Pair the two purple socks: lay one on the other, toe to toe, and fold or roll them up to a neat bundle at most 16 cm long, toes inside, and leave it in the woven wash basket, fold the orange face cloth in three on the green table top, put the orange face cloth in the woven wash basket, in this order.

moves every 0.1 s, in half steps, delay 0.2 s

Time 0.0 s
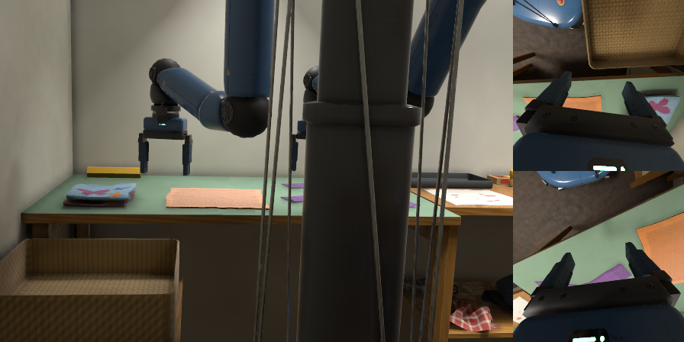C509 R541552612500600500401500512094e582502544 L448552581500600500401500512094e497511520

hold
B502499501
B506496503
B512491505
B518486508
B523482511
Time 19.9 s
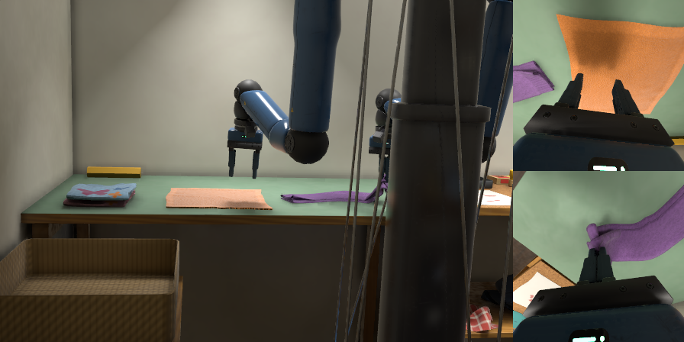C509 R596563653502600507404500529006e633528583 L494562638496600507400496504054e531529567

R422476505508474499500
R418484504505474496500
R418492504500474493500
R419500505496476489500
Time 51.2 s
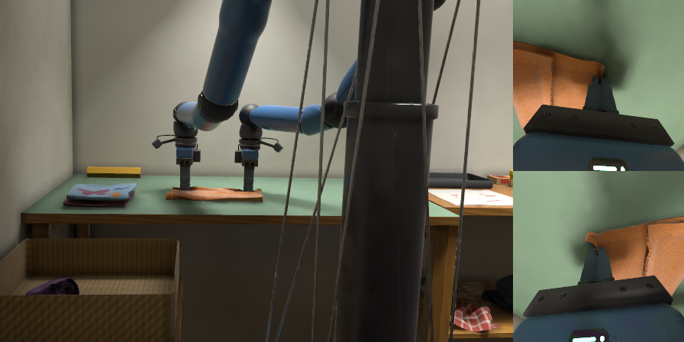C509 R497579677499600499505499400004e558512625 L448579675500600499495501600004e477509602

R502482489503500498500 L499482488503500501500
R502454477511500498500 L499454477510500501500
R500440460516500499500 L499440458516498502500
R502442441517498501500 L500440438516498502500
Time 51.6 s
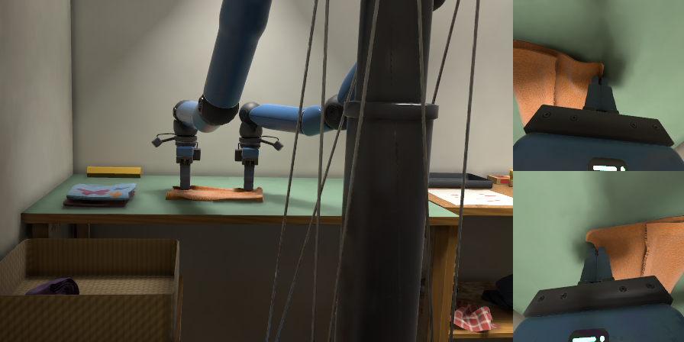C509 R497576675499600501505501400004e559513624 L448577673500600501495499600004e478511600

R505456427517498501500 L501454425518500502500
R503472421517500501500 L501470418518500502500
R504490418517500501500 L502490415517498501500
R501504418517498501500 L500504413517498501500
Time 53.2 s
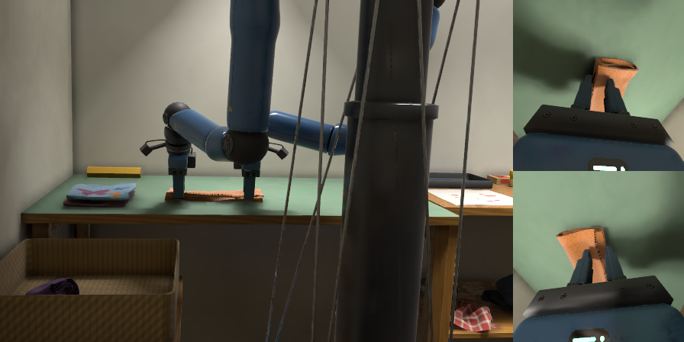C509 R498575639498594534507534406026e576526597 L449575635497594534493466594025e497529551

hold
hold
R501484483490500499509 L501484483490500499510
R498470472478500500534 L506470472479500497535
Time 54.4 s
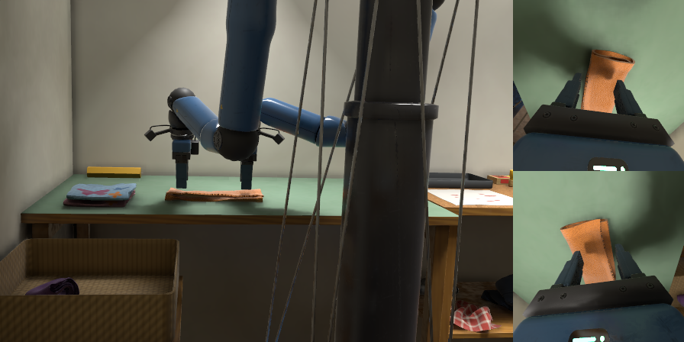C509 R496568640499599515507515401060e570524602 L451568637499599515493485599060e491528561

hold
hold
hold
R500534493 L499534496
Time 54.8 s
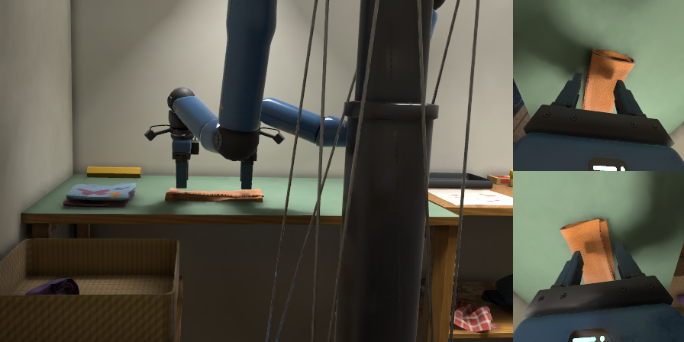C509 R496568640499599516507516401060e570524602 L451568637499599515493485599060e491528561

R501564490 L499564491
R500556493 L498556494
R499532498500502500485 L499532498500500500485
R501514504 L501514504
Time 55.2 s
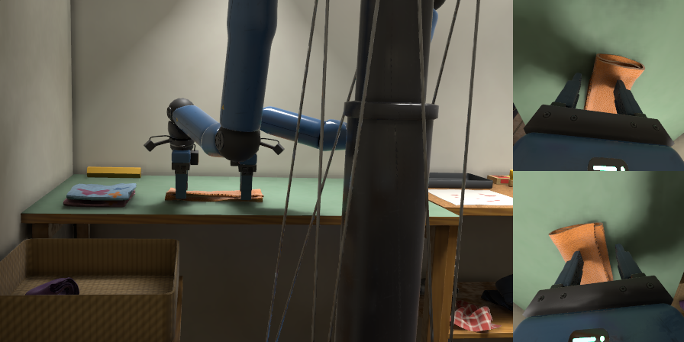C509 R496576639499599516507516402060e571524601 L451576636499599515493485599060e492528559

R499506510500500500470 L501504509500500500470
R498506516 L500506514
R499504517500500500470 L498506518500500500460
R501504516 L498504518500502500465
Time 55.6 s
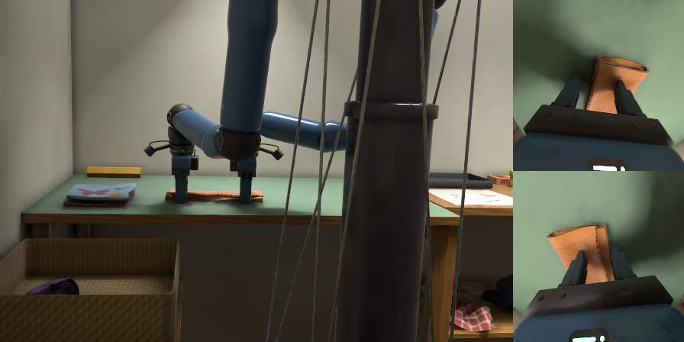C509 R496579640499599516507516402037e570524601 L451579637499599515493484599055e492528559

R502506513499500498491 L500504514500500500490
R502506513499500498492 L499506510500500500490
R502508513499500498494 L498508511499500498492
R500508512499500498494 L499508510497500499492
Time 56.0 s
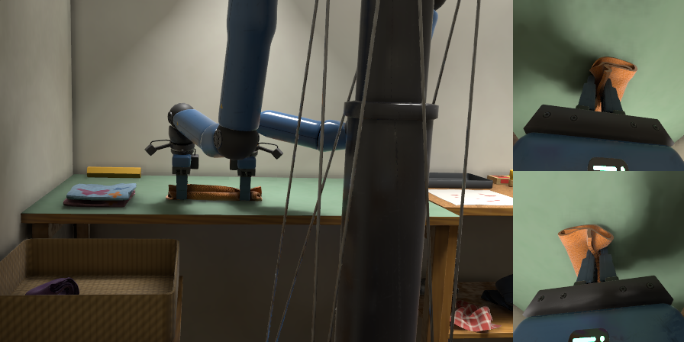C509 R495578644499599516507516402011e569524603 L451578640499599516493484598016e491528562

R500508507499500498495 L500506507498500501490
R502508503499500498495 L500508500498500501493
R503508501499500498495 L499508498499500498495
L499508498499500498495
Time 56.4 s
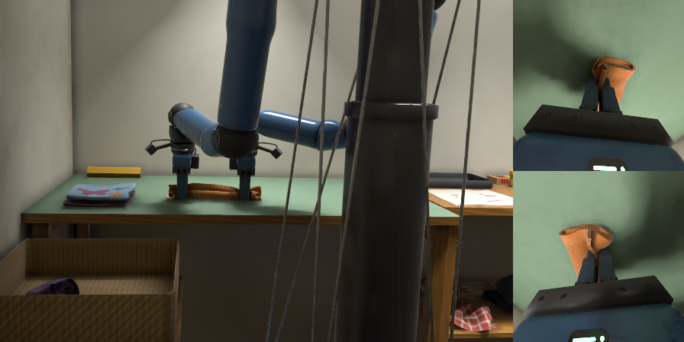C509 R495578645499599516507516402009e569523603 L451578642498599516493484598010e490528563

L498508501497500499493
L498508501498500501493
hold
L499508498497500499495
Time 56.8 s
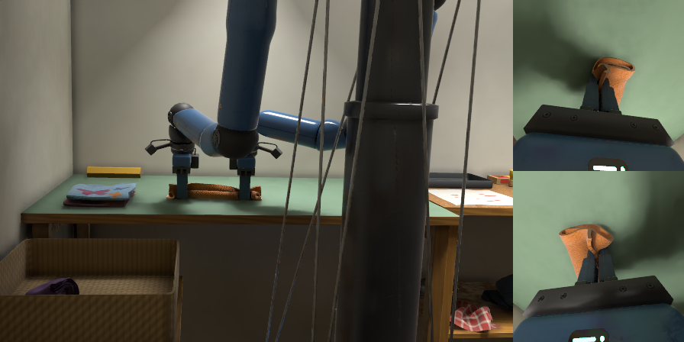C509 R495578645499599516507516402009e569523603 L451578642499599516493484598010e490528564

L499508498497500499495
L499510498499500498495
hold
hold
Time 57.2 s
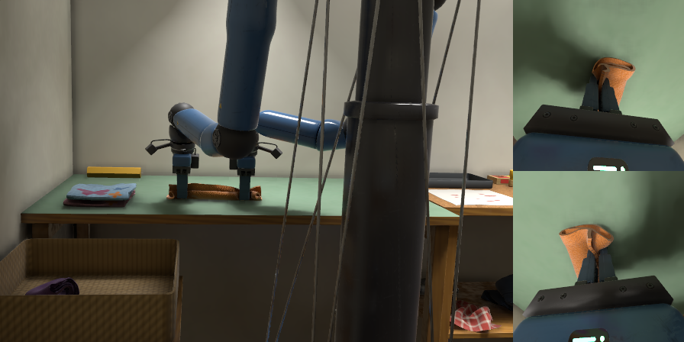C509 R495578645499599516507516402009e569523603 L451578642499599516493484598008e490528563

hold
R502492506500500500500 L498494501500500500500
R501474509504500499500 L499474506503500501500
R500448512507502500500 L499448513508502502500
R500426507510502501500 L499424513511502502500
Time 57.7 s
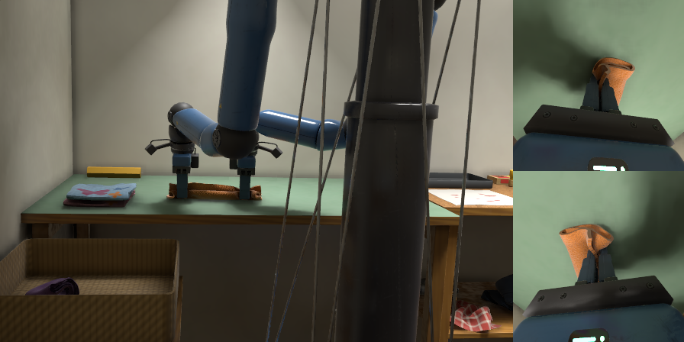C509 R495577645498599517507517402009e569523603 L451577642499599517493483598008e490528563

R501416494514500500500 L499416496513502501500
R503420479514500500500 L501420480513502501500
R502430470512502500500 L503430472512500500500
R501444473509502499500 L501444473510500501500
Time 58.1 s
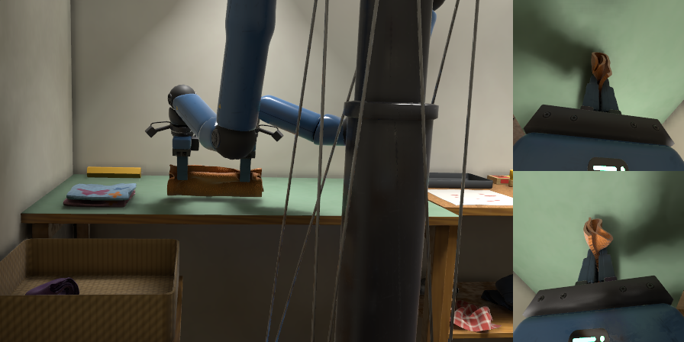C509 R495563646498597524506524403009e568523602 L450563644498597524494476597008e490528563

R500468486506502498500 L499470484
hold
L501500502
hold
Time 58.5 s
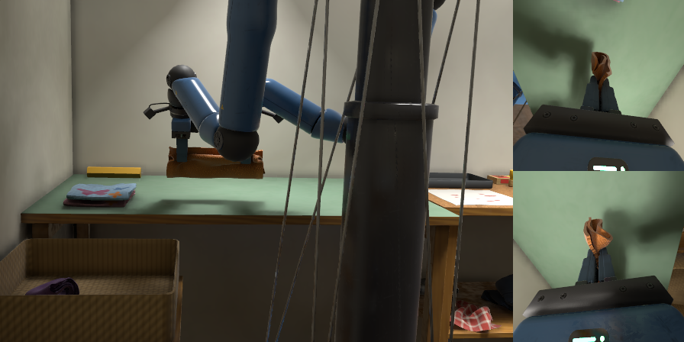C509 R495551641499595530505530405009e567523600 L451551638498595530495470595008e491528560

R502500499
hold
hold
B500500503
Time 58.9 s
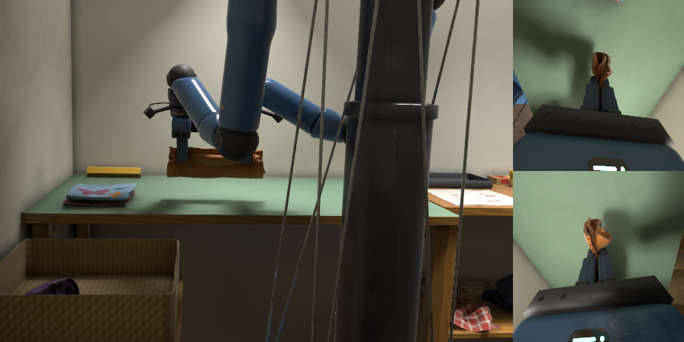C509 R495551641499595530505530405009e567523600 L451551639498595530495470595008e491528560

B500501510
B499501520
L499500498502500499500 B498501530
B498501539
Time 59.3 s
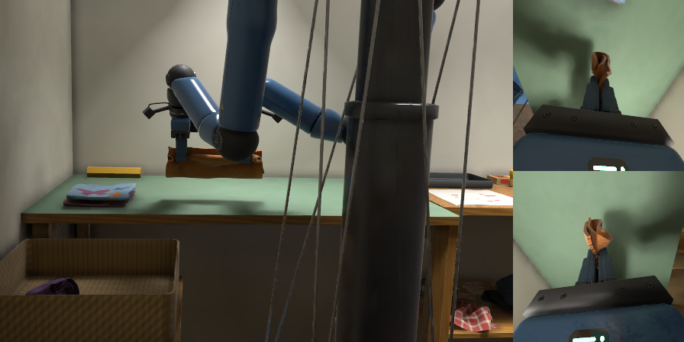C509 R494551640498595530506530405009e567523600 L450551637498595530494470595008e491528559

R499498498503498501500 L499498498 B498502548
B497502556
B497502562
B497503568
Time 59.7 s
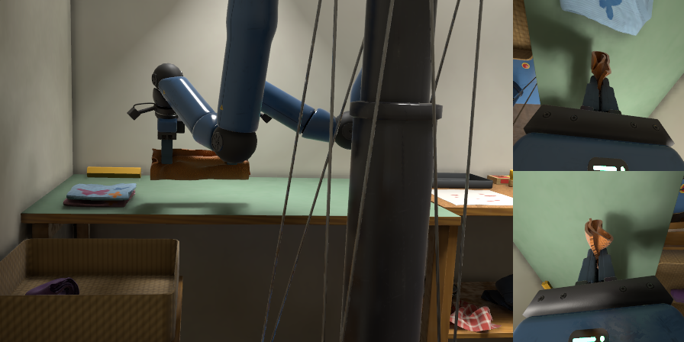C509 R484551631494595530517531406009e561523600 L440551623495595530483470594008e490528550

B497503572
B496503576
B496502578
B496503578
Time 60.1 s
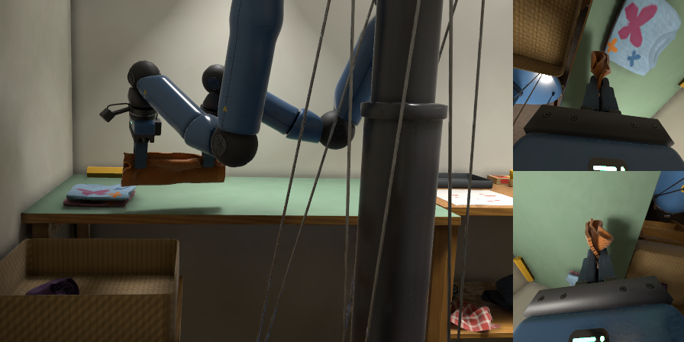C509 R468551613488595529536531412009e550523598 L427551596489595528464469588008e492528535

B497503578
B497503576
B496502574
B496502569
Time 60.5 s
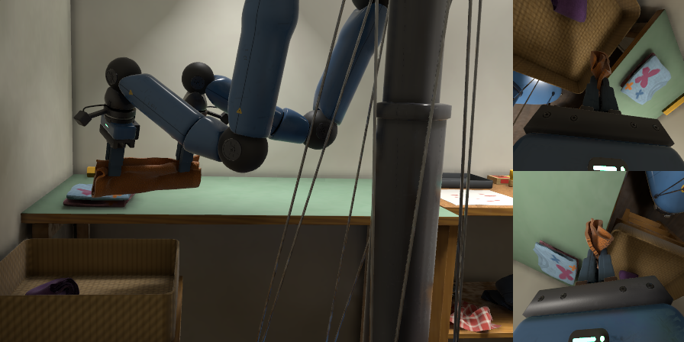C509 R456551588481595525556531423009e539523593 L420551562482595525444469577008e497528518

B497502563
B498502557
B498502550
B498502541
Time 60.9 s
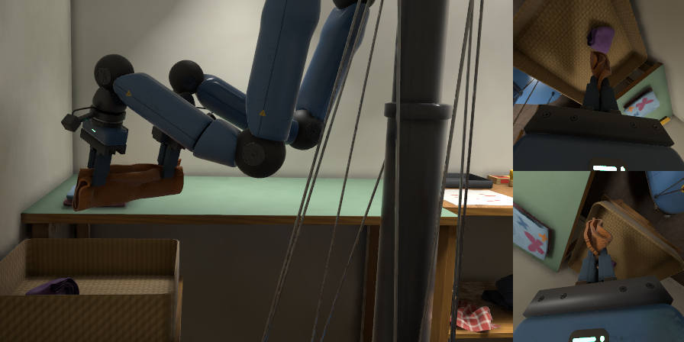C509 R450551562476595520572531439009e528523586 L421551528477595520427469562008e507528502

B498501532
B499501523
B500501513
hold
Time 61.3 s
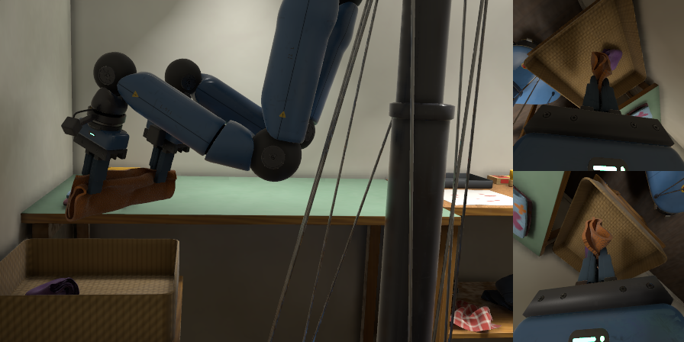C509 R449551548474595517579531448008e524523582 L424551511474595517421469552008e512528496

R499500502501498498500
hold
hold
hold
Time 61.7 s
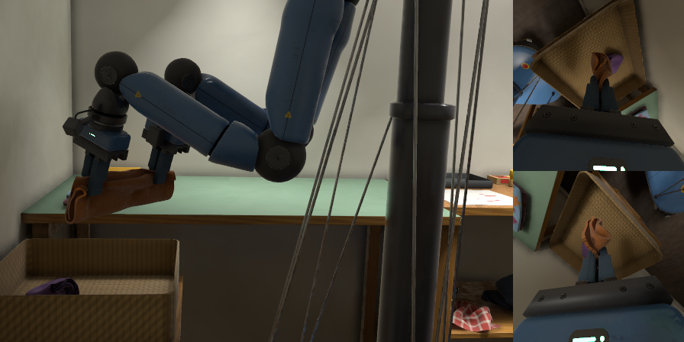C509 R449551546474595517580531449008e524523581 L425551509474595517420469551008e512528496

hold
hold
R475502514501488498500 L497502503500494500500
R451504526500474496500 L491504507501488498500
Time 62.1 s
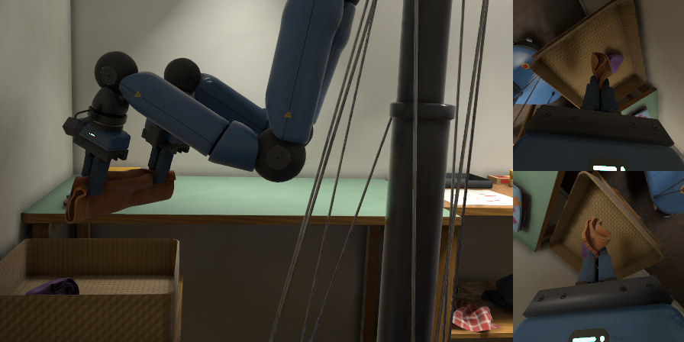C509 R449551546474595517580531449008e524523581 L425551509474595517420469551008e512528496

R436510533500468496500 L488510510499484497500
R430516533500464496500 L487516512499480497500
R430526531500462496500 L488526515499474497500
R434532528499464497500 L492534514500468496500
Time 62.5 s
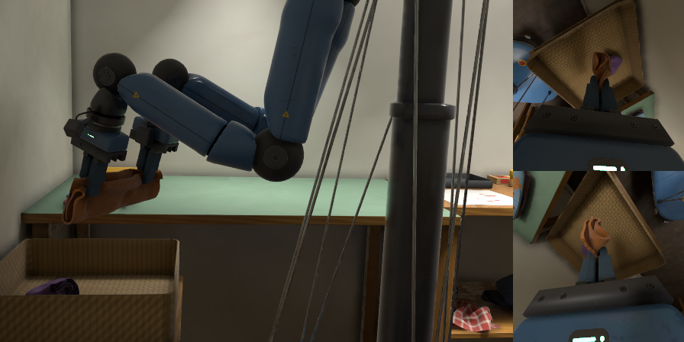C509 R440552551474596513588529462008e520522582 L423552510474596514416470546008e511528496

R446536524498468499500 L495536513500464496500
R457538518500470500500 L496538511499464497500
R463540514500472500500 L496538509498464499500
R468540511500474500500 L496540509500464500500
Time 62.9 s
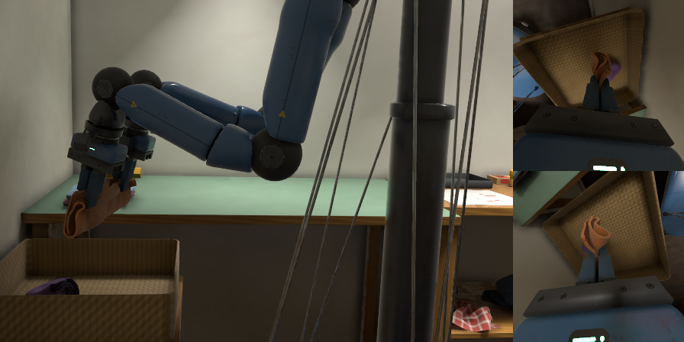C509 R425559557475597505596526485008e512520585 L421559513474596508407473526008e511528497

R473546509500476500500 L496544509500464500500
R476552506499478502500 L495552507500464500500
R479570505499484502500 L496570505500476500500
R483590504 L497588503500490500500
